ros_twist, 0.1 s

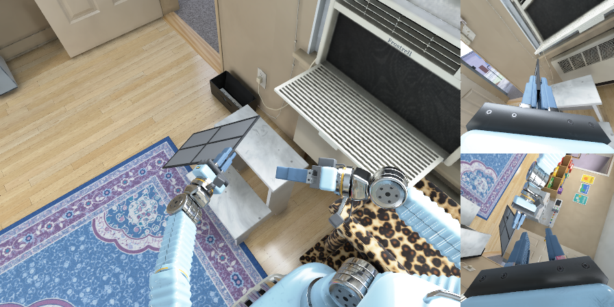R 353 -168 954, 79 53 -30, -3 53 85, 34. L 549 -139 815, 37 -92 -12, -67 -17 -72, 10. Camera 138 113 1635, 43 -27 -86, -60 -80 -5

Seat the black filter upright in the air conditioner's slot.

right_twist: {linear: {x: -0.017, y: 0.046, z: -0.008}, angular: {x: -0.46, y: -0.32, z: -0.04}}
right_gripper: {position: 0.034}
left_twist: {linear: {x: -0.001, y: 0.070, z: 0.200}, angular: {x: -0.17, y: 0.73, z: 0.27}}
left_gripper: {position: 0.006}
